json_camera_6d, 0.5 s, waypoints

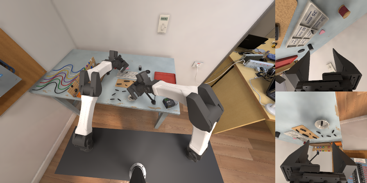R -13 19 710, -54 7 84, -63 63 -45, 75. L -155 -237 893, 37 -26 89, -64 -77 5, 75. Camera 716, 0 -58 -82
{"right": {"position": [-0.013, 0.019, 0.710], "rotation": [0.567, 0.770, 0.294, -0.626, 0.634, -0.455], "gripper": 0.075}, "left": {"position": [-0.155, -0.237, 0.893], "rotation": [-0.672, 0.590, 0.447, -0.641, -0.766, 0.045], "gripper": 0.075}}

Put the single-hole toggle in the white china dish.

{"done": true}
